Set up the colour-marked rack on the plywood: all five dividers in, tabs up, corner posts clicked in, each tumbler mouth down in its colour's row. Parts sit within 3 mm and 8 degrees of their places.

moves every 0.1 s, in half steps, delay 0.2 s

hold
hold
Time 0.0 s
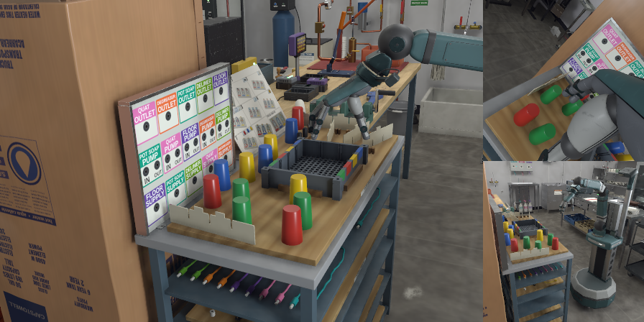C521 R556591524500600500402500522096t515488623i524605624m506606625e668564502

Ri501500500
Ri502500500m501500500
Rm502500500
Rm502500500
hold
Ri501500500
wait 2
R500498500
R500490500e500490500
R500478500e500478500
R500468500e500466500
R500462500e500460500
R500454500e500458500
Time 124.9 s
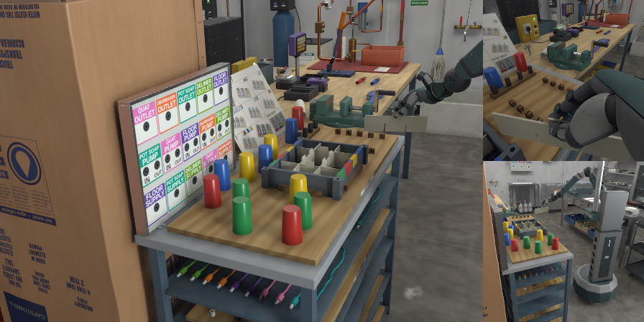C521 R628620648433573514521500598000t515538623i524550625m506552624e693527554

B429503458
B431503460
B432503461
B435503463
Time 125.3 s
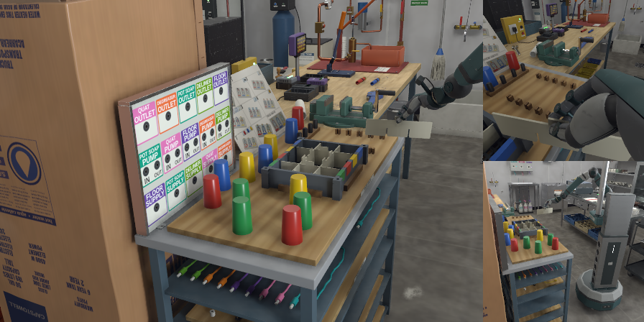C521 R626620636436573523533500594000t515538623i524550625m506552624e678527534

B437503465
B438503466
B440502468
B443502470
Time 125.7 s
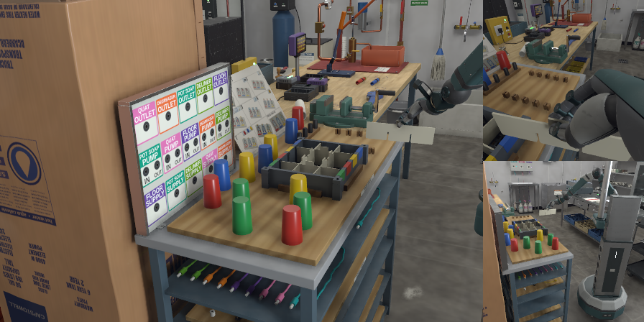C521 R624621625439573530544500590000t515538623i524550625m506552624e664527518

B446502471
B449502472
B451501474
B453501476
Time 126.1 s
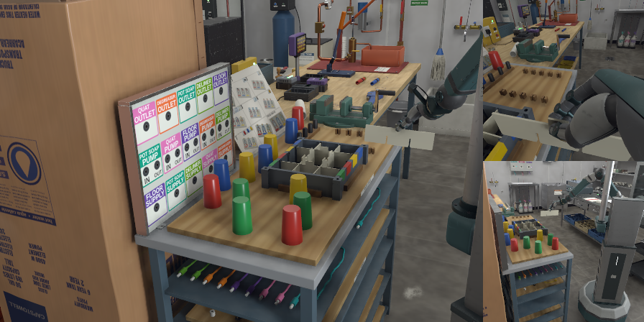C521 R620621616442573536553500585000t515538623i524550625m506552624e649527505

R498498499 B456501477
B460501479
B463501481
B466501483
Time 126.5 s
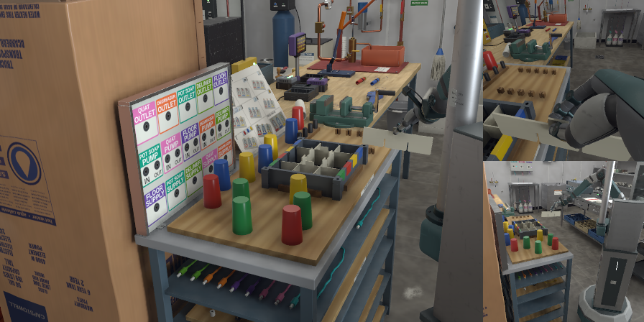C521 R616620609445573541559500580000t515538623i524550625m506552624e637527496

R498500499 B469500485
B473500487
B476500488
B480500489
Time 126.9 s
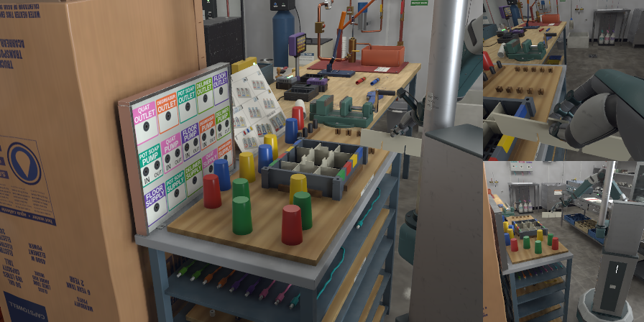C521 R612620604447573543563500577000t515538623i524550625m506552624e627527490

B483500491
B487500492
B490500493
B494500495
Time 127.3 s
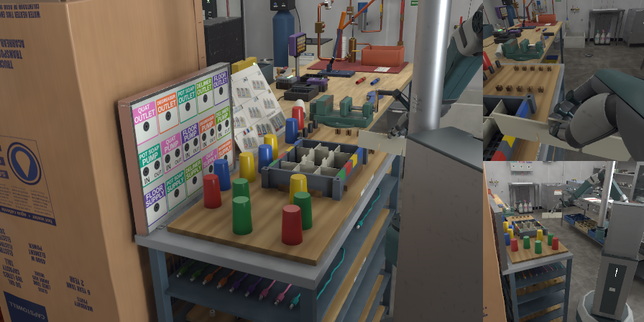C521 R610620601449573545566500576000t515538623i524550625m506552624e622527487

hold
B500500500
B500500503
B500500508
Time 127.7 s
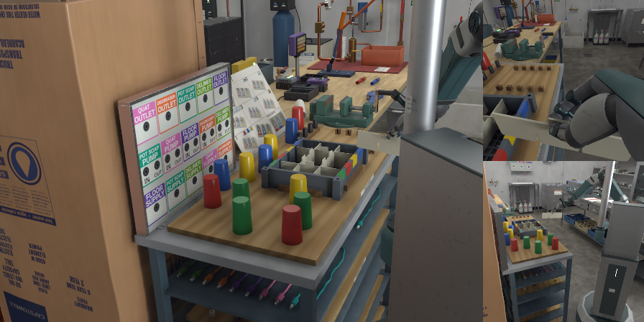C521 R610620601449573545566500575000t515538623i524550625m506552624e621527487

B500500514
B500500519
Rt501512496i498494498m500495497 B500500523
R498500499 B500500527
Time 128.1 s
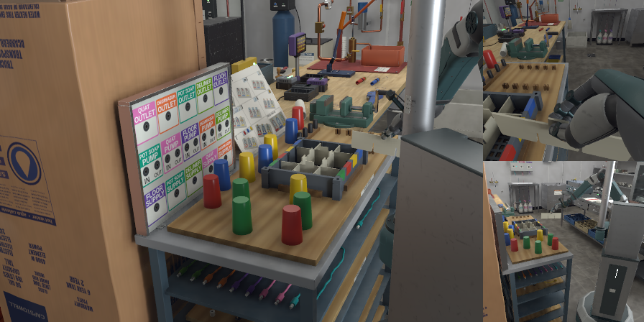C521 R603620601447573543563500578000t515538623i524550625m506552624e618527487

B500500531
B500500535
B500500539
B499500544
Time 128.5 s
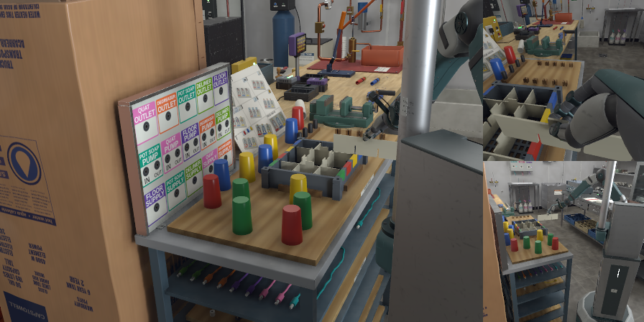C521 R589621600444573539557500582000t515538623i523551625m506552624e614527488

B499500547
B500500551
B500500554
R500498500 B500500557
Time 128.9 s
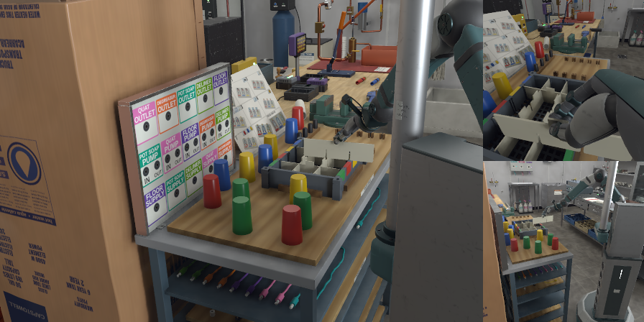C521 R563621595438573530543500590000t515538623i523551625m506552624e604527488

B500500560
B500500564
B500500567
R501500498 B500500570
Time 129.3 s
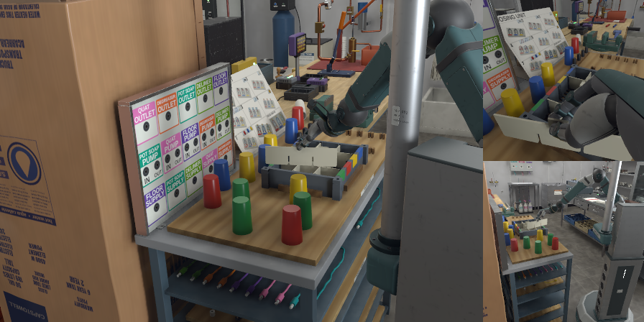C521 R533620584434573518526500596000t515538623i523551625m506552624e593527486

R499500497 B500500572
B499500574
R500500500500500500500 B499500577
B500500579
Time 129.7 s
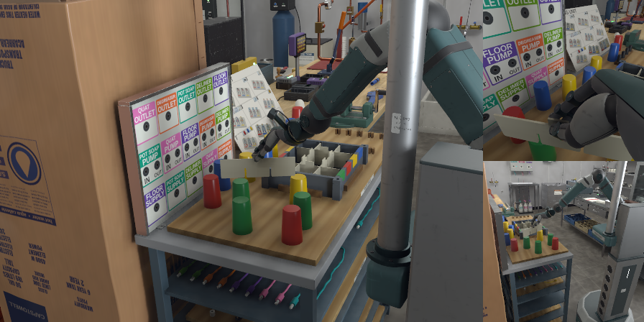C521 R501620564432573503505500600000t515538623i523551625m506552624e580527482

B500500580
B500500582
R501498498 B500500583
B500500585
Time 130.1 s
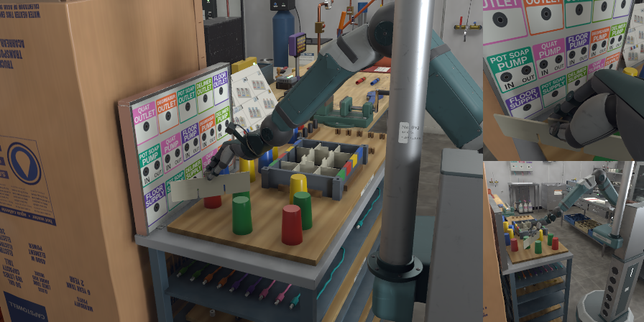C521 R471621535433573487481500598000t515538623i523551625m506552624e568527474

B500500586
B500500587
B499500588
R501500498 B499500589
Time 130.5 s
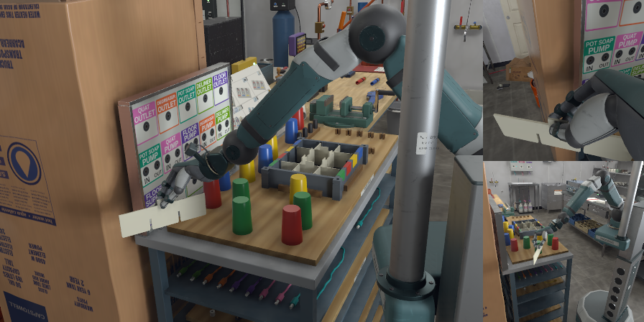C521 R447620496439573470456500590000t515538623i523551625m506552624e557527462

B500500588
B500500588
B500500588
B500500588
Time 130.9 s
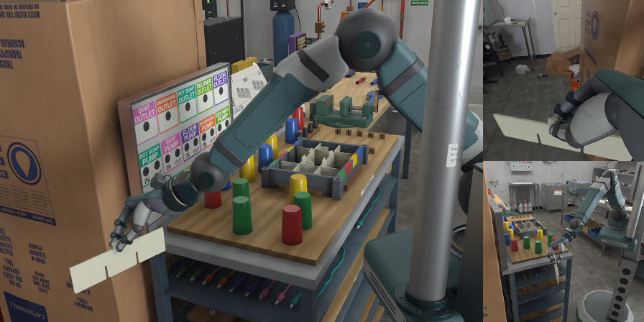C521 R436621457447573457437500577000t515538623i523551625m506552624e551527451

B500500586
B500500586
B500500585
R500498500 B500500584
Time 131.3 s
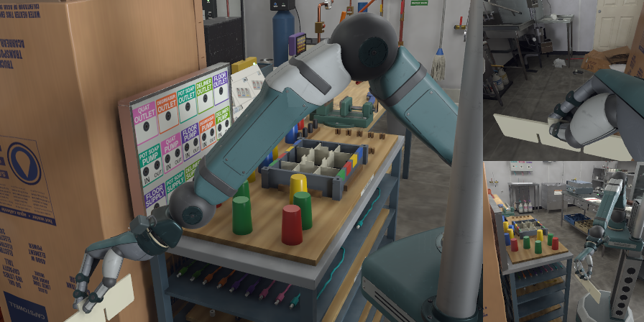C521 R434621406462573443417500556000t515538623i523551625m506552624e546527432

B499500581
B499500579
B500500578
B500500576
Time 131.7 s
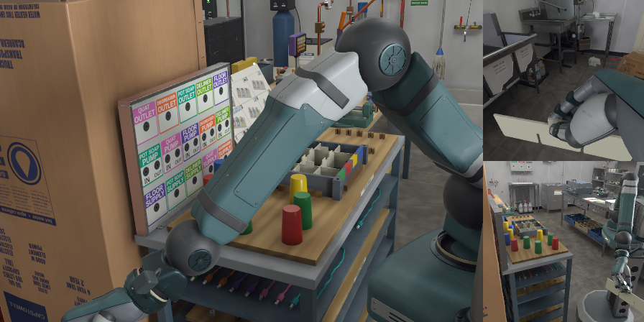C521 R444620364477573436406500533000t515538623i523551625m506552624e546527416

B500500574
B500500571
B500500569
B500500565
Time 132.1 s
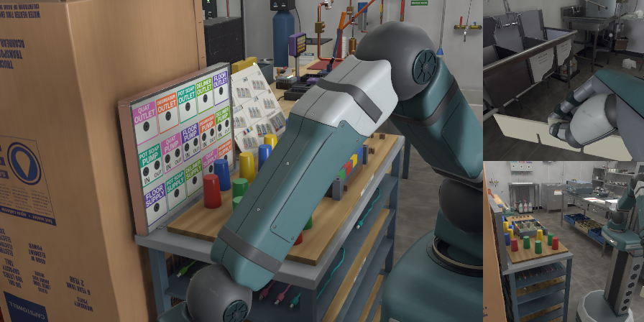C521 R462620329492573432401500512000t515538623i523551625m506552624e550527403

B500500562
B500500559
R499500502 B500500556
B500500553
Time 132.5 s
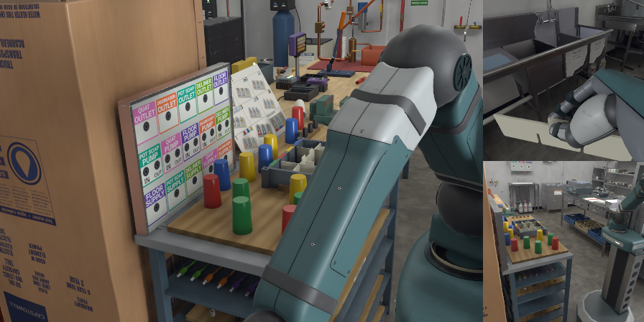C521 R483620304505573432400500493000t515538623i523551625m506552624e555527393

B500501550
B500501545
B500501541
B500501538
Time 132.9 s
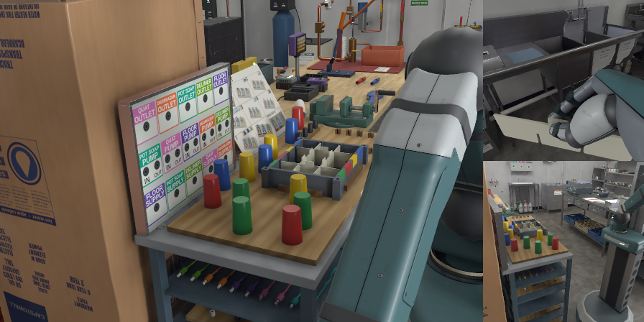C521 R503621286515573433403500478000t515538623i523551625m506552624e561527385

B500501534
R499498502i498493497m500496498 B500501529
B499501525
B499501521
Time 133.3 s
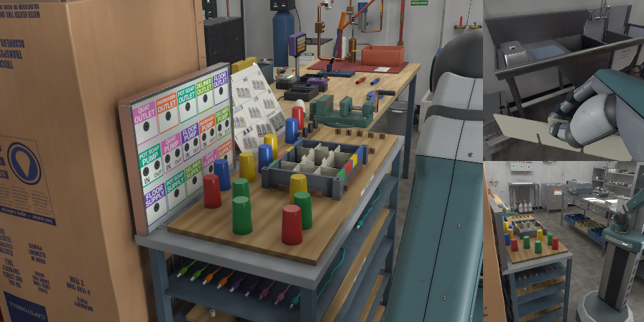C521 R518620276522573435405500468000t515538623i523550625m506552624e565527381

B500501518
R499500502 B500501513
R497500501 B500501508
hold
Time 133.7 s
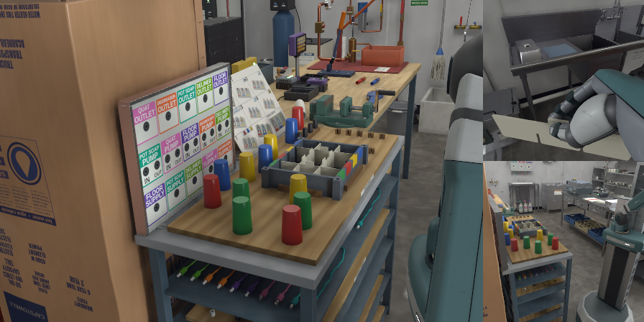C521 R526620272525573437407500463000t514538623i523550625m506552624e568527379

hold
hold
R492500529500504500500 B500500500
R482500559500508500500
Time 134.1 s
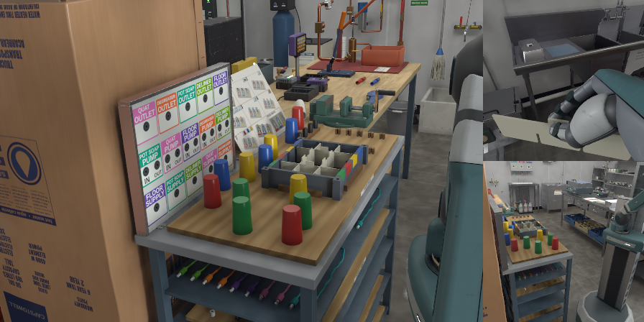C521 R527620271526573437407500462000t514538623i523550625m506552624e568527378

R473498586500510500500
R468498601500514500500
R469500606500514500500
R469500606500516500500
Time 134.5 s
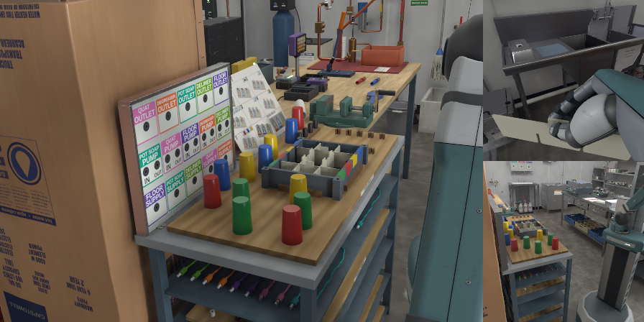C521 R522620288521573435405500469000t514538623i523550625m506552624e569521387

R466500607502516501500
R466500607502518501500
R464500606501520498500
R462500606501520498500
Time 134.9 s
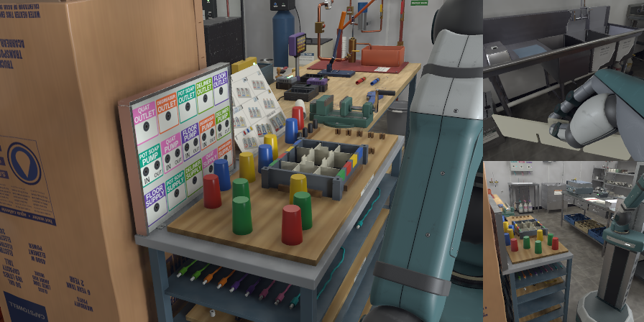C521 R516620311513573433402500481000t514538623i523550625m506552624e570516398

R457500604502520501500
R454500605502522501500
R451500602500524500500
R447500600500526500500
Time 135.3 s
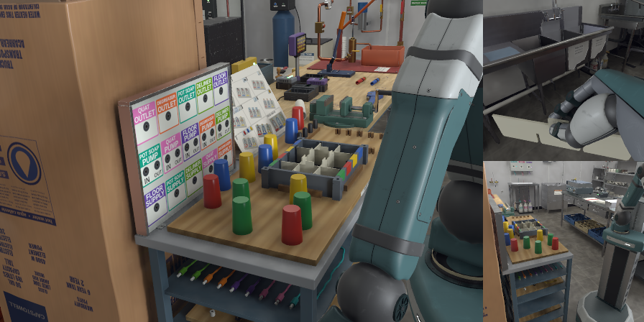C521 R507620333502573432400500497000t514538623i523550625m506552624e571512408

R442500598502526501500
R440500598502526501500
R439500600502526501500
R443500601502528501500
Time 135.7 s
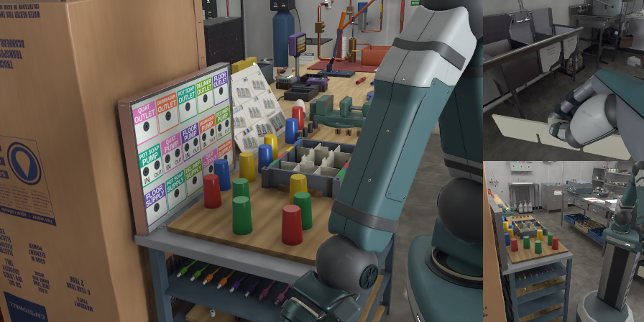C521 R497620351491573432401500513000t514538623i523550625m506552624e571511413

R444500604501528498500
R448500605500528500500
R452500606502528501500t502512496i499494498
R455500609502526501500
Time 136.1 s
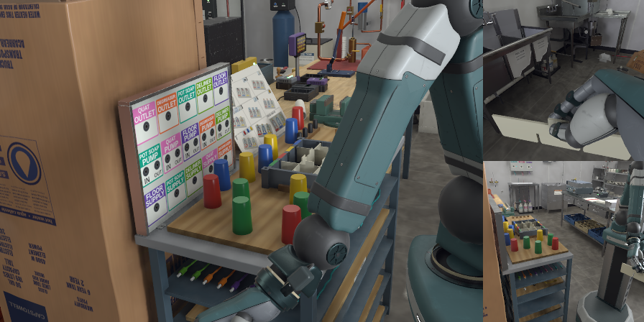C521 R485620374477573436406501534000t514538623i523550625m506552624e569510419

R459500609502528501500
R465500611500528500500
R471498612500528500500
R476498616502528501500
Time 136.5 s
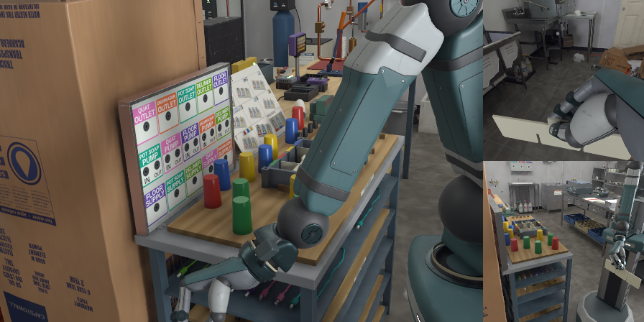C521 R476620396465573441415501552000t515538623i524550626m506553624e568510424

R480500616502526501500
R486500616502528501500
R493500616500528500500
R498500618501528498500
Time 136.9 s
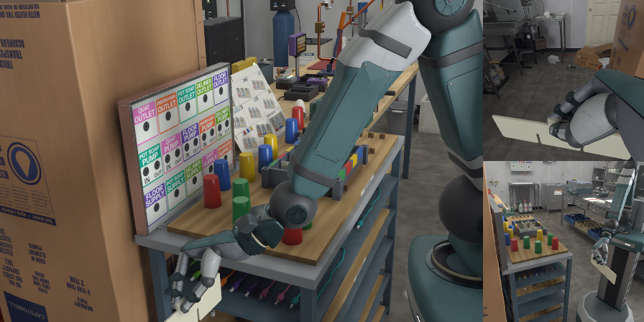C521 R472620420454573449426501568000t515538623i524550626m506553624e568510429

R505500618503528499500
R509498617502528501500
R516500615502528501500
R521500615500528500500
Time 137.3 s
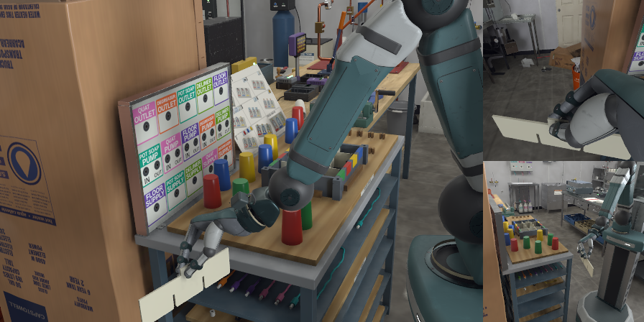C521 R473620441447574458439501579000t515538623i524550626m506553624e568510432

R527500615501528498500
R531500614503526499500
R538500612502528501500
R544500608500528500500
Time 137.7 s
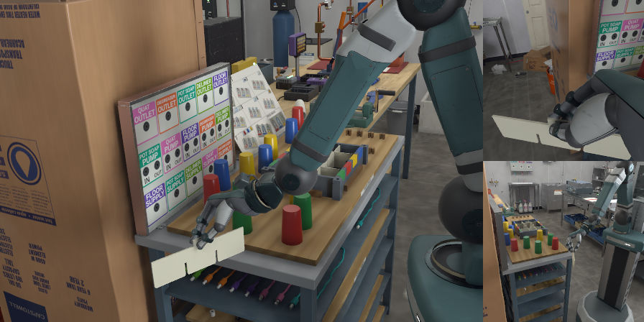C521 R478620467439574471458501591000t515538623i524550626m507553624e570510438

R549500605501528498500
R553498605503526499500
R558498602502528501500
R562500599500528500500
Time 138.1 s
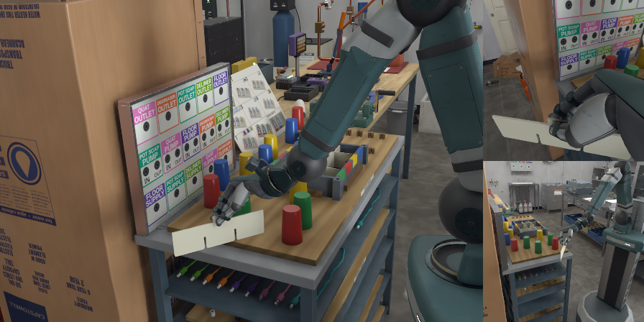C521 R488620488435574483476501597000t515538623i524550626m507553624e572510442

R561500601501526498500
R556500603501526498500
R551500606500526500500
R546500606500524500500
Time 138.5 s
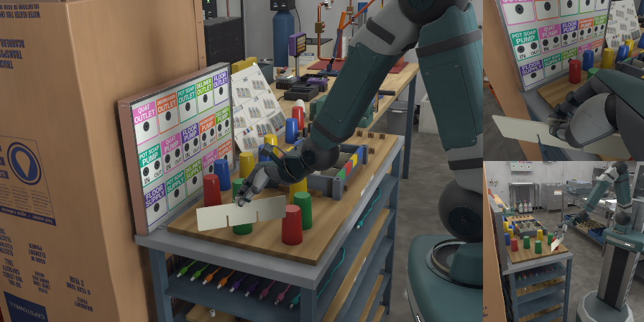C521 R499620506433574495493501600000t515538623i524550626m507553624e574510445

R541500609501522498500
R539500610501520498500
R534500613502520501500
R530500611502518501500
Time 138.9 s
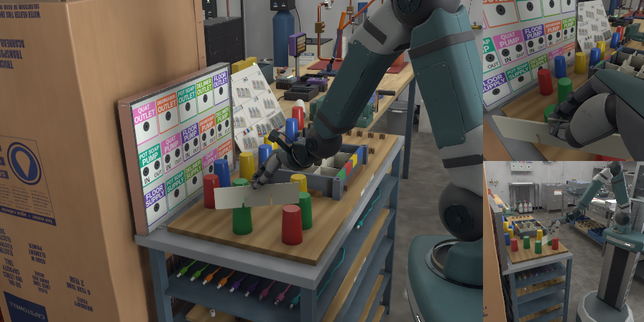C521 R508620531433574507512502599000t515538623i524550626m507553624e574513455

R530500611500516500500
R532500612500516500500
R537500610500516500500t503512496i498493497
R541500609500516500500
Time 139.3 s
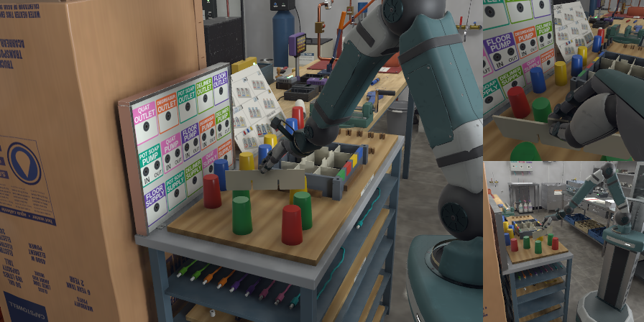C521 R514620554435574515524502597000t515538623i524550626m507553624e572518466

R545498606502516501500
R550498603502514501500
R555500599501514498500
R560500598500514500500
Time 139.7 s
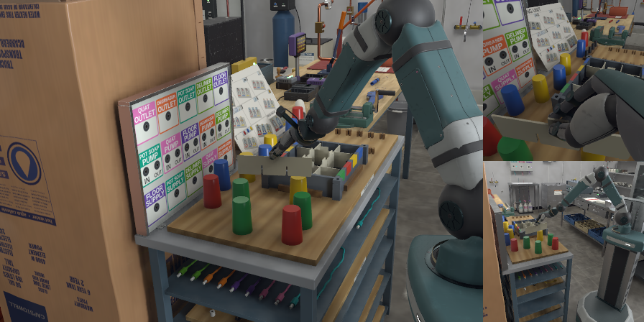C521 R523620577437574522535502594000t515538624i524550625m507553624e573524476

R563500595502516501500
R566500592502514501500
R569498591500514500500
R569498589500514500500
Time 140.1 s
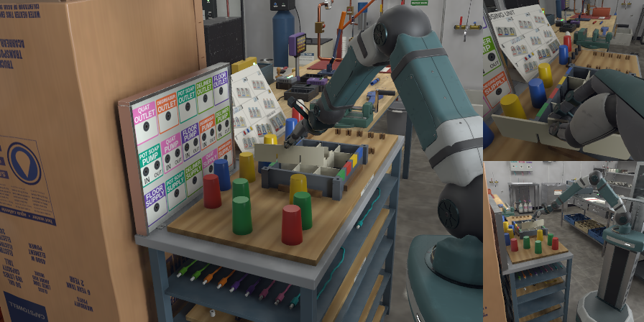C521 R536620597440574529545502589000t515538624i524550625m507553624e576531486

R569500589502514501500
R569500589502512501500
R569500589500512500500
R566498586500512500500
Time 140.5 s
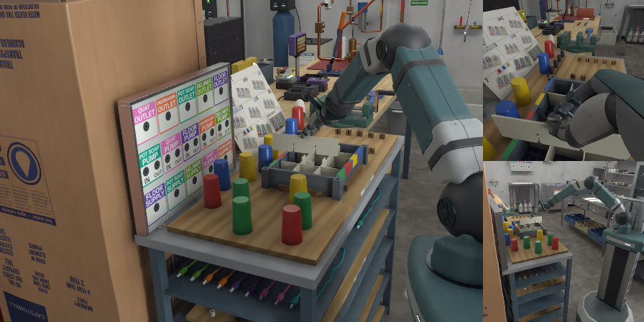C521 R550620616443574534553502585000t515538624i524550625m507553624e580541496

R556498572502510501500
R543500553
R525500527503504499500
R511498510
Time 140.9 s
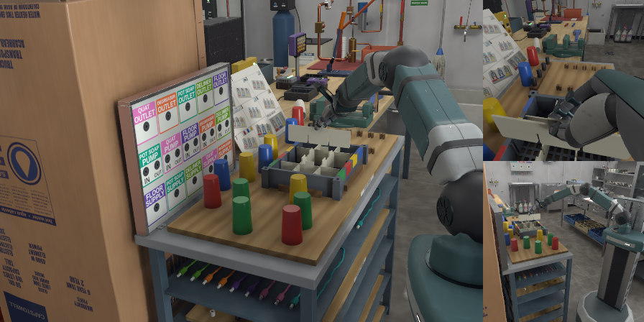C521 R562620632445575538559502581000t515538624i524550625m507553624e584553504

R504498501
hold
R498502499500500500500
R487516500
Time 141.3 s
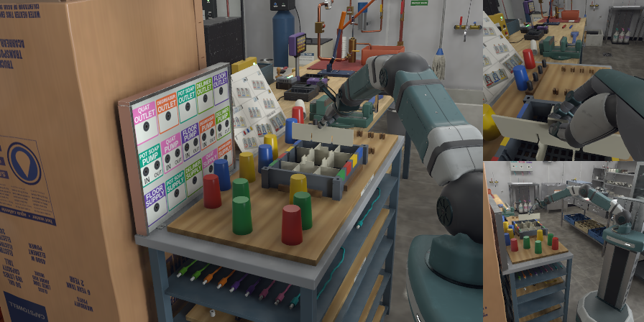C521 R563620633446574539559501580000t515538624i524550625m507553624e585555505

R477534499500498500500
R481544500502498501500
R492542499
R498526499
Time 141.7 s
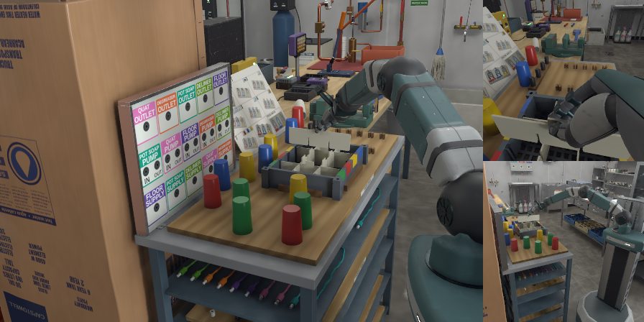C521 R560627633445574538558501581000t515538624i524550625m507553624e584558506

hold
hold
hold
R500504500498500499500
R498512499
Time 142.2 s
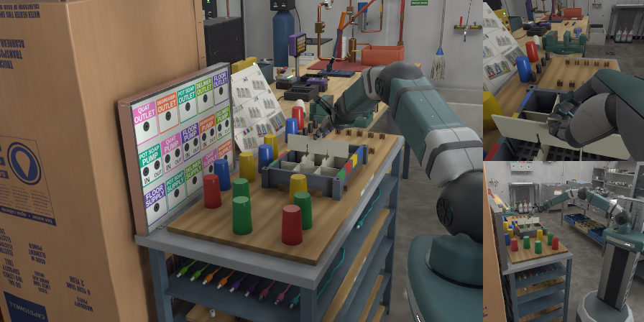C521 R560630633445574539558501581000t515538624i524550625m507553624e583560507

R498518499
R501520498
R503512497
R505504497
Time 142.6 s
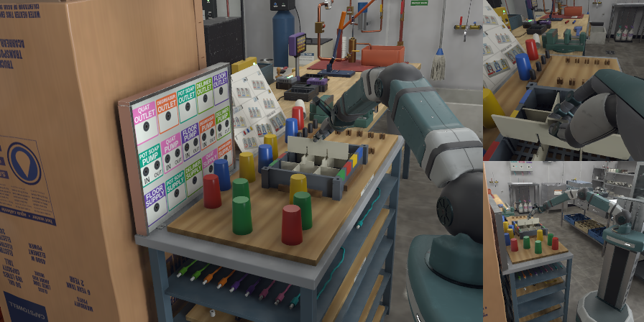C521 R559632633445574538558502581000t515538624i524550625m507553624e583561507

hold
R503502499
R500502500
R497504501
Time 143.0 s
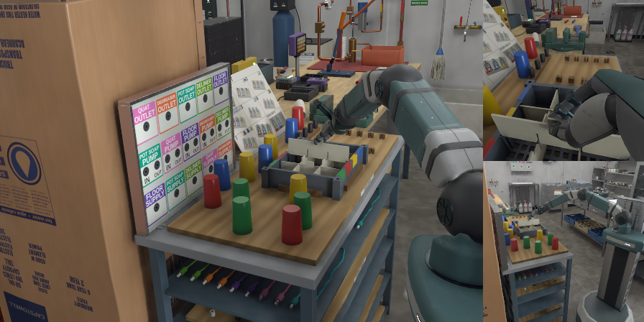C521 R560634633445574538558502581000t515538624i524550625m507553624e583561508

R497508501
R498512499
R498510499
hold
